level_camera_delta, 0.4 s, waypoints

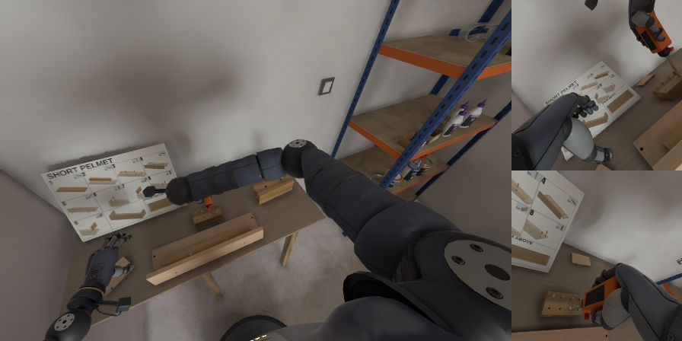R -203 565 411, 3 100 8, -2 -8 100, 36, tips 4 20 123, 21 69 125, 5 73 125, -12 76 122, -27 69 109. L -424 631 231, -6 80 60, 14 60 -79, 76, tips 15 -1 124, 21 -92 125, 4 -92 125, -13 -93 121, -27 -92 108. Base. Camera 1602, 0 72 69, 100 0 0

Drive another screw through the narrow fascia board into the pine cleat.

R499478500500500500485t507532490i499486496m500489497r500495499l500500500 L500500500t500500500i500500500m500500500l500498500 B500500500
